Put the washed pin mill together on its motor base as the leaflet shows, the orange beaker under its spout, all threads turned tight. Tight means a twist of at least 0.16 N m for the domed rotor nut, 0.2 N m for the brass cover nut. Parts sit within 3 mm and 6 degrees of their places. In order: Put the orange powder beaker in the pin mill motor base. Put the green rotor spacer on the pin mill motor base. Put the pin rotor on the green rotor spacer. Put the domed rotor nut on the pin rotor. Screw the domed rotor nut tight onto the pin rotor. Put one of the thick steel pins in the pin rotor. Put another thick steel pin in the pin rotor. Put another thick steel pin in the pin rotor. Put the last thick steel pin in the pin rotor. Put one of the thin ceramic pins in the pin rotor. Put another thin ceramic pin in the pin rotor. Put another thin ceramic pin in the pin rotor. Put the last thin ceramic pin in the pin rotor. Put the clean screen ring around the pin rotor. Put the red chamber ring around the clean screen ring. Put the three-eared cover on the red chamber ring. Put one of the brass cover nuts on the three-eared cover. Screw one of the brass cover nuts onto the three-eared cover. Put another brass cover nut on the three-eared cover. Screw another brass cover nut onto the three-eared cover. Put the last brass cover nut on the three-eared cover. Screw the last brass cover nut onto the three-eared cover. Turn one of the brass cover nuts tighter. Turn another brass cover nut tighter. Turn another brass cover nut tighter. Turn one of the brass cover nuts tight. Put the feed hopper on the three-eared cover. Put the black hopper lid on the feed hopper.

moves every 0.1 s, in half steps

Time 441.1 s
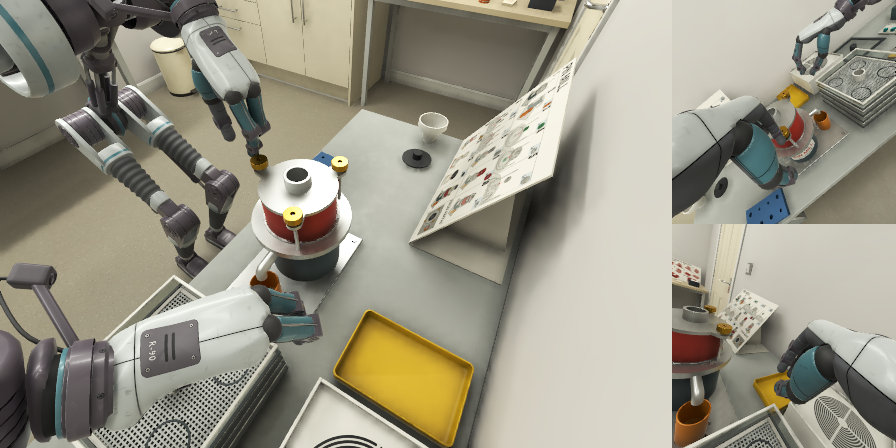C550 R481590284536587533589458516015t521540653i530576654m506575654e333544290 L458577359500600498424501566028t521477653i522412654m509446593e497513478

L545502488i499492501
L523500466i499492501
L495502457i500499500
L472500460
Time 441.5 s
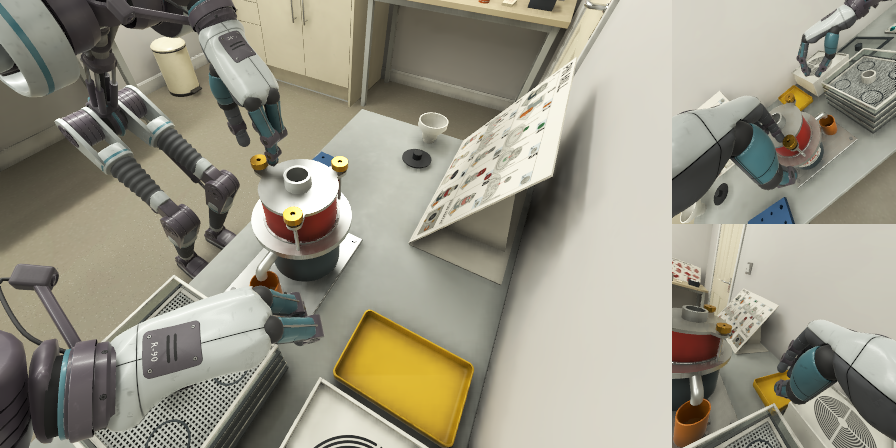C550 R482590283536588533589458516015t521540653i530576654m506575654e333544290 L465577354499600499424500565032t521477653i521404655m509446593e497513476

L456500473i500503499
L447500492i501505499e485484469
L453500513i501507499
L475498534i501507500
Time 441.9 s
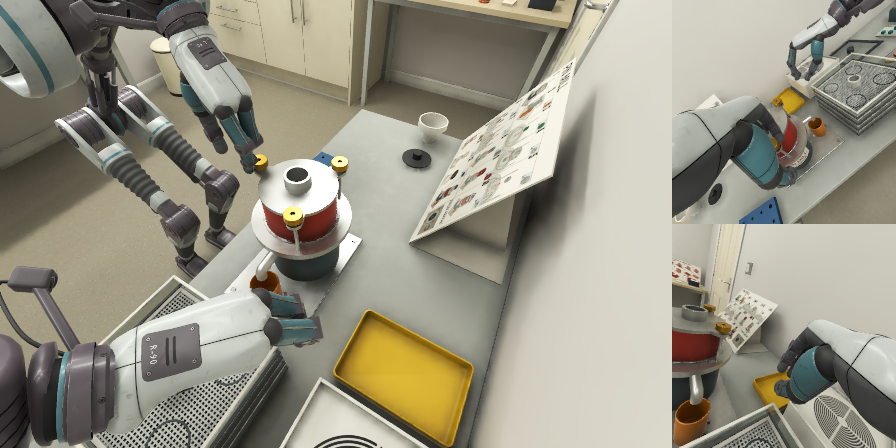C550 R481590283536587533589458516015t521540653i530576654m506575654e333544290 L455577352500600499424501565031t521477653i522406654m509446593e495511470

L505498543i500502500
L530500539i500499500
L546500526
L553502508i499495501e510506533
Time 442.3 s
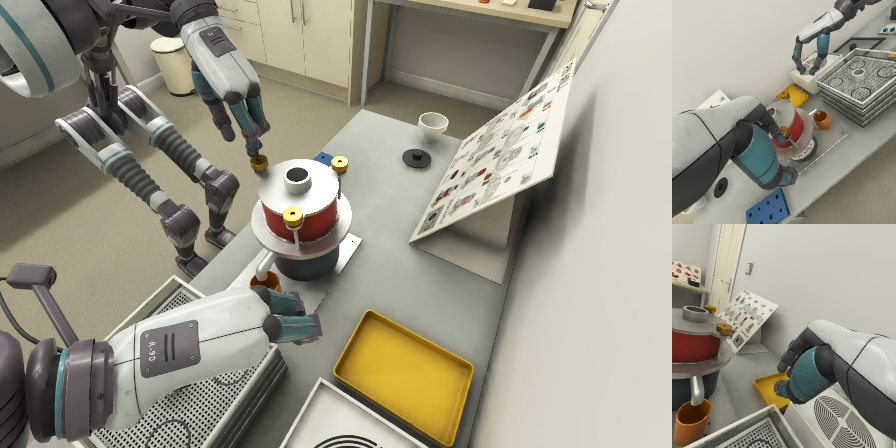C550 R481590284536587533589458516015t521540653i530576654m506575654e333544290 L459577360500600498425501566027t521477653i523413654m509446593e497513478

L547502487i498492501
L523502466i498492501
L495502457i500498500
L470500461i500501500
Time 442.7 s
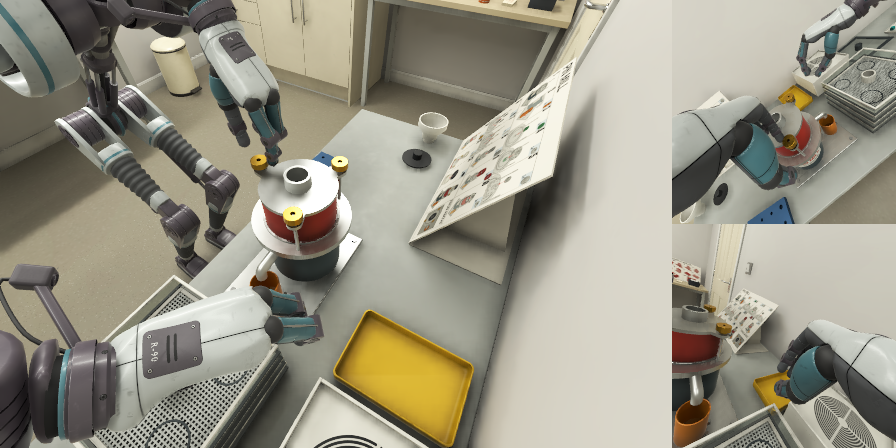C550 R482590283536588533589458516015t521540653i530576654m506575654e333544290 L465577354499600499424500565032t521477653i521404655m509446593e497514476

L456498473e484488457
L447500492i501505500e485484469
L453498513i501508500
L476500536i501508499
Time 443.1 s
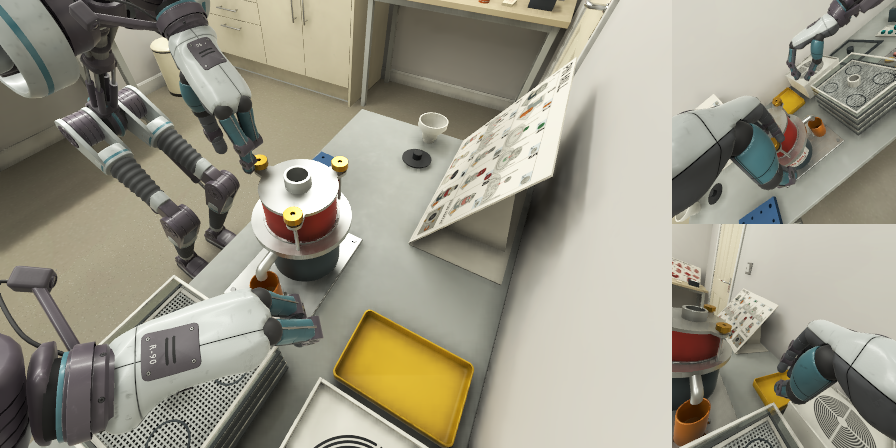C550 R481590283536587533589458516015t521540653i530576654m506575654e333544290 L455577352500600499424501565031t521477653i522406655m509446593e495511470

L507498543i500502500
L532500539i500499500
L535500526i499497500e509504537
Li499494500
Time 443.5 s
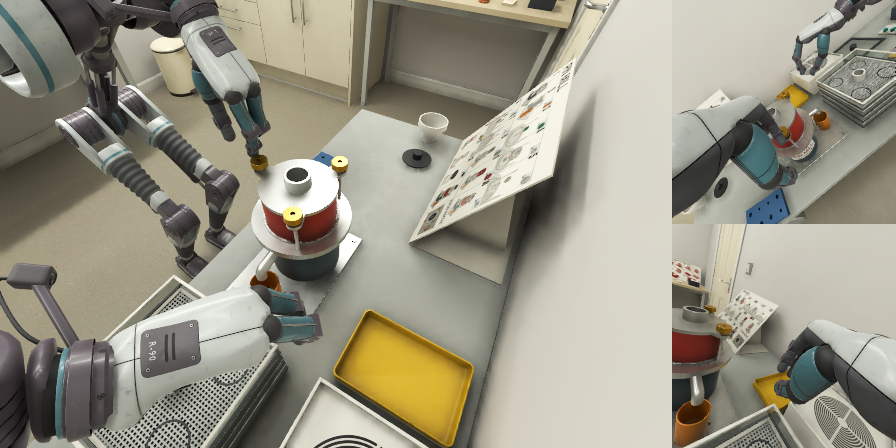C550 R481590284536587533589458516015t521540653i530576654m506575654e333544290 L459577360500600498424501566028t521477653i523412654m509446593e497512478

L507502501i498493501
Li499494501
Li499493501
L511502495i499493500
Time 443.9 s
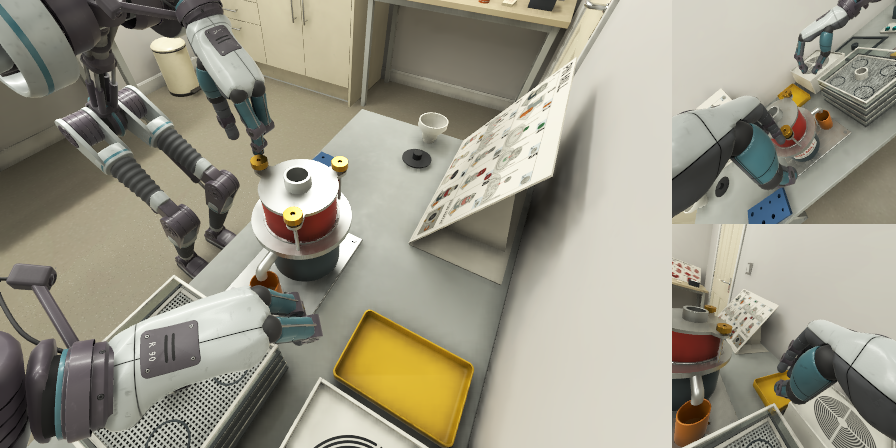C550 R481590284536587533589458516015t521540653i530576654m506575654e333544290 L459577360500600498424501565029t521477653i522410655m509446593e497512479

L532502493i499493500
L538502482i499493500
L522502465i499493500
L495502457i500501500e489496459
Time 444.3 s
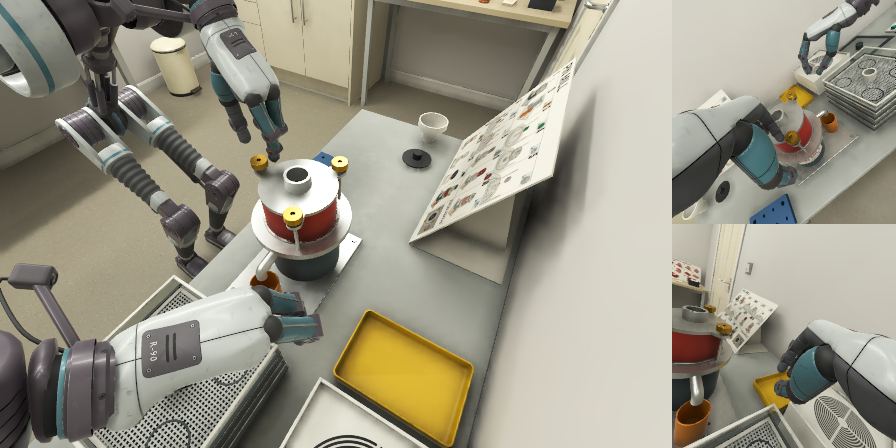C550 R482590284536588533589458516015t521540653i530576654m506575654e333544290 L465577357499600498424500565032t521477653i521403655m509446593e498514478

L472500460i501504500e485488454
L459498474
L447500494i501506500
L454502515i500507500
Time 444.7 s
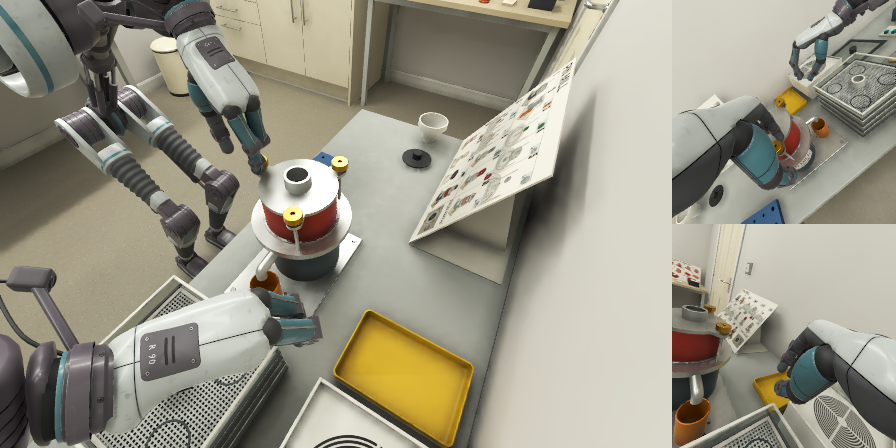C550 R481590283536587533589458516015t521540653i530576654m506575654e333544290 L459577351499600499424500565033t521477653i521402655m509446593e495512470

L477500534i500507500
L506498541i500501500e507494538
L529500538i500499500
L546500526i499496500
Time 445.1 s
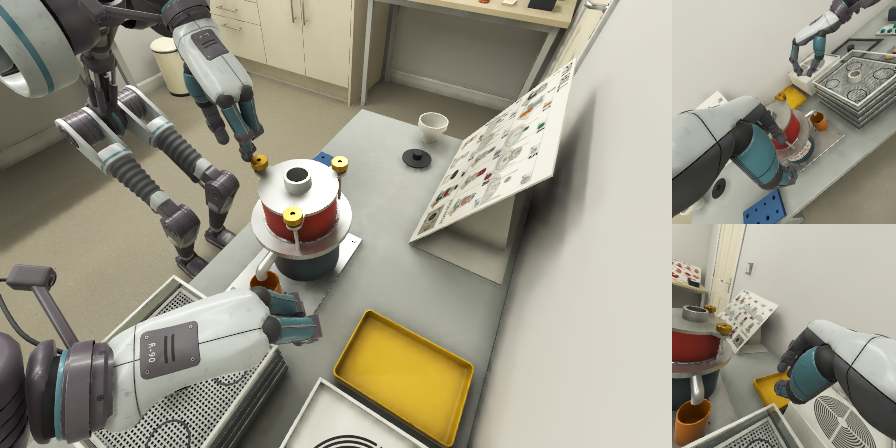C550 R481590283536587533589458516015t521540653i530576654m506575654e333544290 L456577357500600498425501566029t521478653i523411655m509446593e496511476

L555502511i499494500
L547502489i498491500
L525502466i498491501
L495502457i500498500e489496459
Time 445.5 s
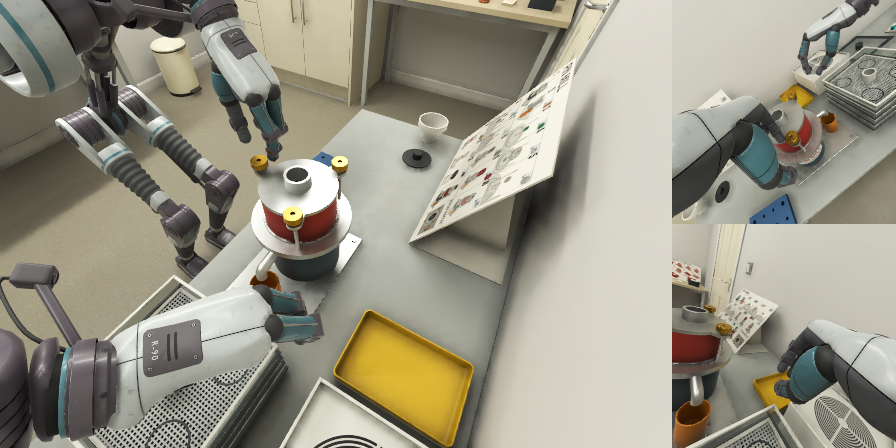C550 R482590284536588533589458516015t521540653i530576654m506575654e333544290 L465577357499600498424500565031t521477653i521405655m509446593e498514478

L470500460i500502500e485488454
L456498473
L447500494i501506500
L454502515
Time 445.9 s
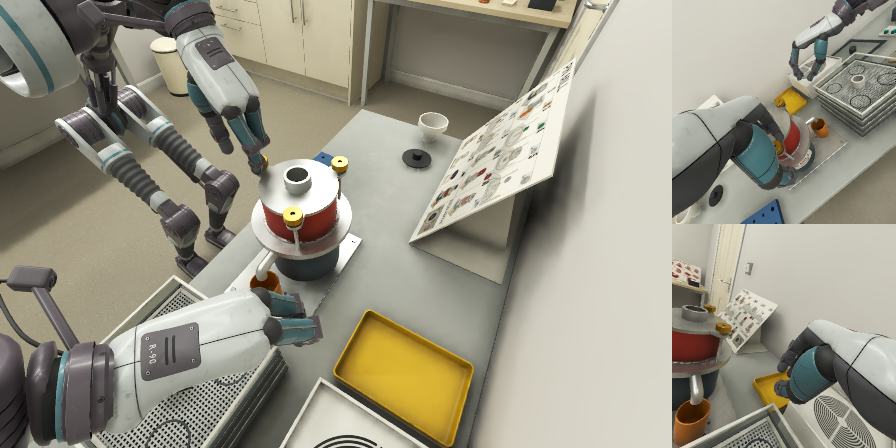C550 R481590283536587533589458516015t521540653i530576654m506575654e333544290 L458577351499600499424500565033t521477653i521402655m509446593e495512470

L478500535i501508500
L506498541i500501500e507494538
L529500538
L544500527i499496500
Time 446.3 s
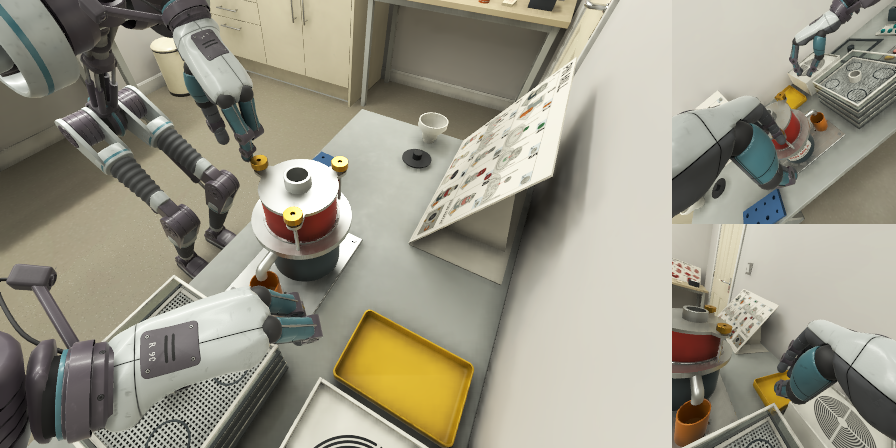C550 R481590284536587533589458516015t521540653i530576654m506575654e333544290 L457577358500600498425501566028t521478653i523411654m509446593e496511476

L554502510
L549502488i498492500
L525502466i498492501
L495502457i500498500e488496457
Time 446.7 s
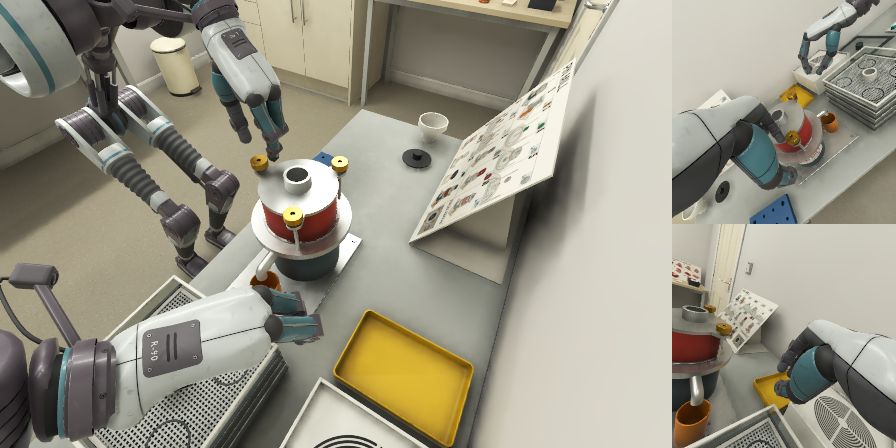C550 R482590284536588533589458516015t521540653i530576654m506575654e333544290 L465577357499600498424500565031t521477653i521405655m509446593e498514478

L469500459i500501500e484488452
L456498473i500503500
L447500494i501505500
L454500515i501507500
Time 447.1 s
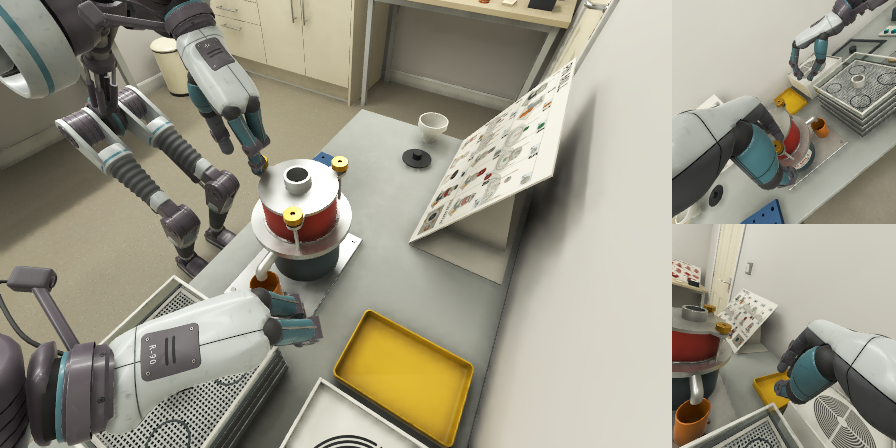C550 R481590283536587533589458516015t521540653i530576654m506575654e333544290 L458577351499600499424500565033t521477653i521402655m509446593e495512470

L478500535i501508499
L506498541i500502500e507492538
L529500538i500499500e511498547
L543500525i499496500
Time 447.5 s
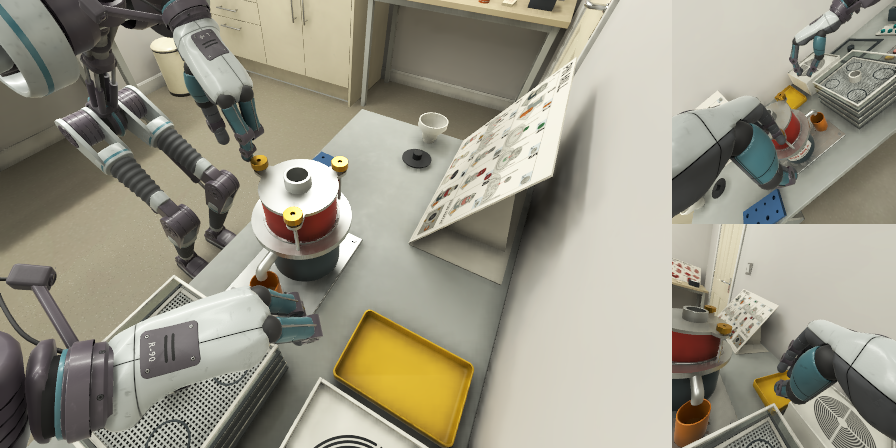C550 R481590283536587533589458516015t521540653i530576654m506575654e333544290 L456577357500600498425501566028t521478653i523411654m509446593e496511476

L554502510i499495500
L547502489i498492501
L525502466i498491501
L495502457i500498500
